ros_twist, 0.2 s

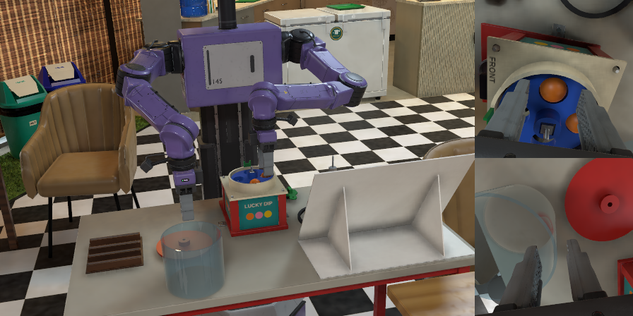R 664 -239 159, 0 0 -100, -100 1 0, 30. L 462 15 168, 0 0 -100, 100 -1 0, 52. Base. Camera 1896 -327 770, -92 17 -36, 20 98 -5

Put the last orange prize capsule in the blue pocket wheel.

right_twist: {linear: {x: 0.000, y: 0.000, z: 0.000}, angular: {x: 0.00, y: 0.00, z: 0.00}}
right_gripper: {position: 0.030}
left_twist: {linear: {x: 0.046, y: 0.196, z: 0.037}, angular: {x: 0.00, y: 0.00, z: 0.00}}
left_gripper: {position: 0.056}
cmd_vel: {linear: {x: 0.000, y: 0.000}, angular: {z: 0.00}}
